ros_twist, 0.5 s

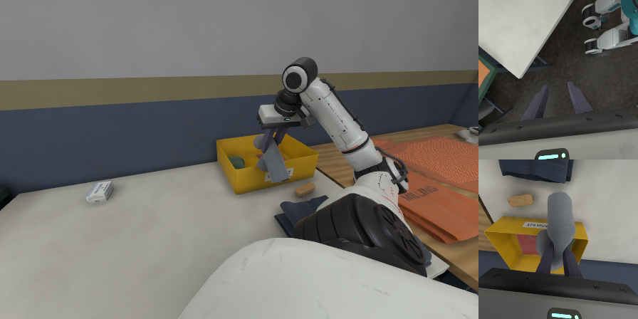R 240 -625 205, 30 -34 -89, 77 64 1, 22. L 365 315 221, 15 -10 -98, -99 -1 -15, 51. Base. Head -66 29. Camera 107 -83 461, 36 -80 -48, -91 -41 0

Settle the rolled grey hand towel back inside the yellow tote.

right_twist: {linear: {x: 0.047, y: -0.065, z: 0.018}, angular: {x: 0.02, y: 0.02, z: 0.01}}
right_gripper: {position: 0.022}
left_twist: {linear: {x: 0.000, y: 0.000, z: 0.000}, angular: {x: 0.00, y: 0.00, z: 0.00}}
left_gripper: {position: 0.051}
cmd_vel: {linear: {x: 0.000, y: 0.000}, angular: {z: 0.000}}
head: {pan: 0.00, tilt: 0.00}
